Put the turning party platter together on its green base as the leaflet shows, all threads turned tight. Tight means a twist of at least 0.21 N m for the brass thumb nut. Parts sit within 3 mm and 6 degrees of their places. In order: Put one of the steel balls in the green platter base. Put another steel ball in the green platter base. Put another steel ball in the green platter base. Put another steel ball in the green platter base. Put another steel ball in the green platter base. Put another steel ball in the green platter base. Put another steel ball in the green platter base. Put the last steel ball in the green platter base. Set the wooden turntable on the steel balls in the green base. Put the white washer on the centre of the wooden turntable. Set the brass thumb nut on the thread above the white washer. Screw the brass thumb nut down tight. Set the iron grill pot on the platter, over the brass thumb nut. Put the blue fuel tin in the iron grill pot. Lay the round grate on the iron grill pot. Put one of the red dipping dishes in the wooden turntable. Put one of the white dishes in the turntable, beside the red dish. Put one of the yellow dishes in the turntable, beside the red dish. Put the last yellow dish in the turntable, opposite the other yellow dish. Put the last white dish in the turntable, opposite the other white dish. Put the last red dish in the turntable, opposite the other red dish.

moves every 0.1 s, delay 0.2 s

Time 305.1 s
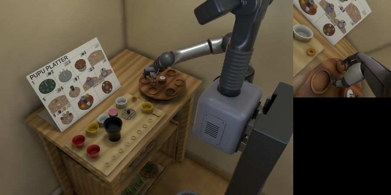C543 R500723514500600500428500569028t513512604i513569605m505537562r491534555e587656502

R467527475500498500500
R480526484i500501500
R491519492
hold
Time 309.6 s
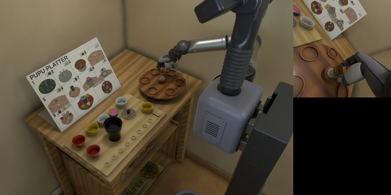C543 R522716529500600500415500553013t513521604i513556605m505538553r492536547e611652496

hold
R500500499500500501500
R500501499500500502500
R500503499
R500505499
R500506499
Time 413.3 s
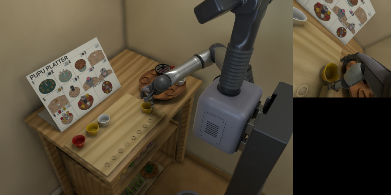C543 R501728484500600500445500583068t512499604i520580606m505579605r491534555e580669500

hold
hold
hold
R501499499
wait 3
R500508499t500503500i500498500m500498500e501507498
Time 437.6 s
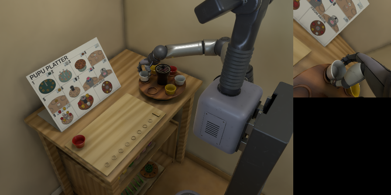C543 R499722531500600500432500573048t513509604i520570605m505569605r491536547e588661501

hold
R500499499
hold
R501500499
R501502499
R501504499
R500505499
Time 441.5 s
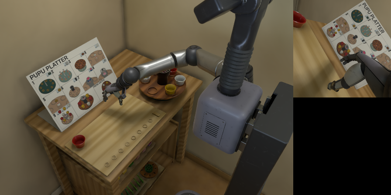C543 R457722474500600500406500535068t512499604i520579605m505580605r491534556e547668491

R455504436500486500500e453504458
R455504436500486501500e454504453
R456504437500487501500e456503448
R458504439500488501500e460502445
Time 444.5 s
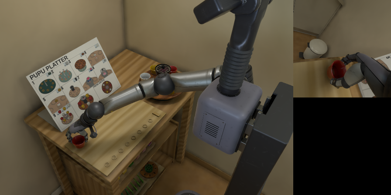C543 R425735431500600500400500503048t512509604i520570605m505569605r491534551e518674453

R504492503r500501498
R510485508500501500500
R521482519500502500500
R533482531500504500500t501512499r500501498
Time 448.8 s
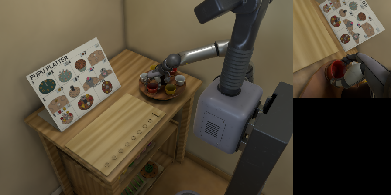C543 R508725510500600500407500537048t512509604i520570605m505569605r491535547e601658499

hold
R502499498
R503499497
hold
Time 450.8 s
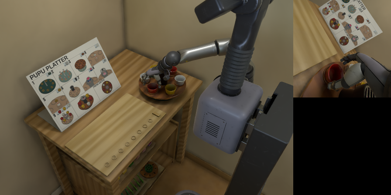C543 R503716507500600500407500537068t512499604i520579605m505580605r491534555e600657500

R438471469
R438473469
R441478470
R451485474
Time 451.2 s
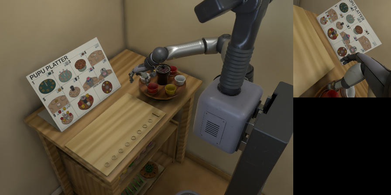C543 R487709499500600500407500537068t512499604i520579605m505580605r491534555e583658502

R462492480
R477497487
R488498493
hold
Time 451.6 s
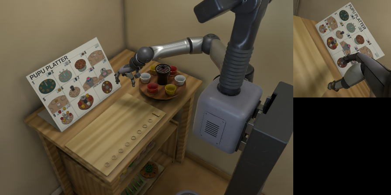C543 R473705493500600500407500537068t512499604i520579605m505580605r491534555e569657501

hold
hold
hold
hold
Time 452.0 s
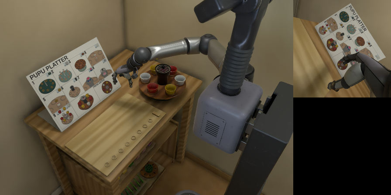C543 R472705492500600500407500537068t512499604i520579605m505580605r491534555e567657501

hold
R500500498
hold
hold
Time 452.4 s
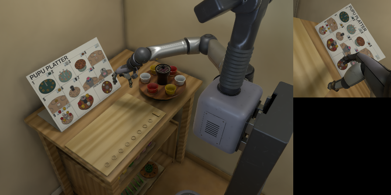C543 R472705492500600500407500537068t512499604i520579605m505580605r491534555e567657501

hold
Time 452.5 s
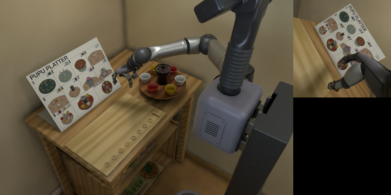C543 R472705492500600500407500537068t512499604i520579605m505580605r491534555e567657501

hold
hold
hold
hold
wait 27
done
